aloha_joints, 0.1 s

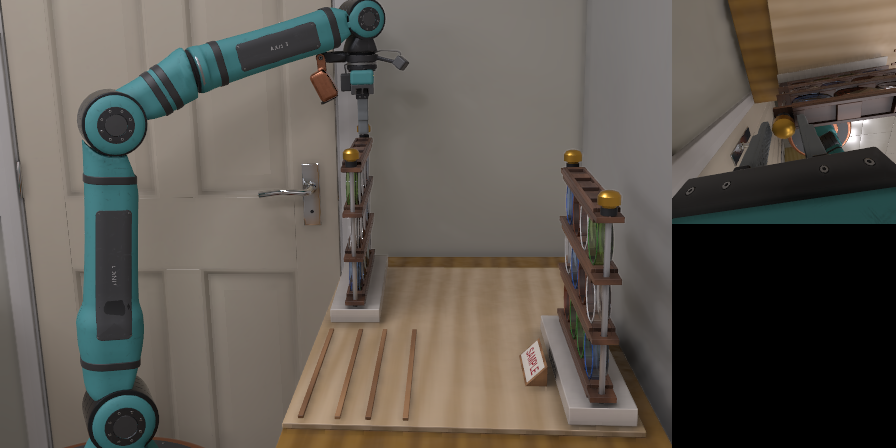R joints -40 -1 77 0 104 -157, 486 362 324, 0 0 -100, 30 -96 0, 37. Camera 1047 -1423 560, -32 92 -23, 95 33 -3
[-0.706, -0.018, 1.348, -0.001, 1.809, -2.736, 0.34]

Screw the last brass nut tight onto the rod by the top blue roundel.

[-0.705, -0.017, 1.347, -0.001, 1.810, -2.260, 0.15]
